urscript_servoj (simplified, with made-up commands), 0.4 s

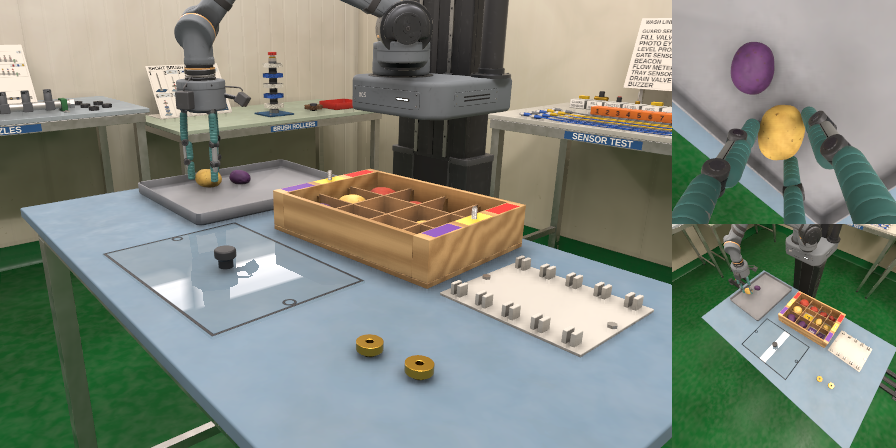R joints -46 82 51 89 -12 46 -48, 511 -136 36, 0 0 -100, 1 100 0, 51. Torso joints 795. Base. Camera 1081 1015 336, -60 -74 -32, -78 63 0
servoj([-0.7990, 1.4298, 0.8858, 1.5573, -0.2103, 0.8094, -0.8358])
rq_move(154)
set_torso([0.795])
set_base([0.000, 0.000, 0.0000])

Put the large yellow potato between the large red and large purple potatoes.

servoj([-0.8559, 1.4453, 0.8010, 1.6205, -0.2176, 0.8346, -0.8014])
rq_move(173)
